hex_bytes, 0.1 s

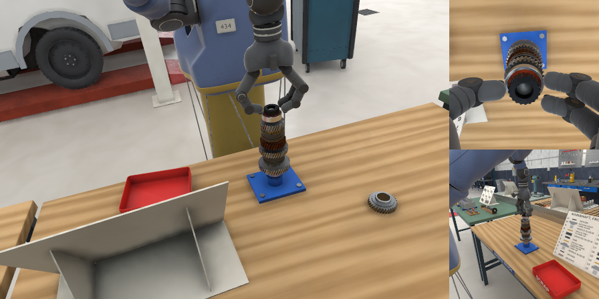R 67 381 678, 0 100 -1, 99 0 11, 41, tips 0 -32 159, 15 31 160, -15 32 160. Base. Camera 631, -8 58 81, 99 13 0

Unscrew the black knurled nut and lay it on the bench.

8008008007EC7F9A42BAE800800800800800800800800800800800800
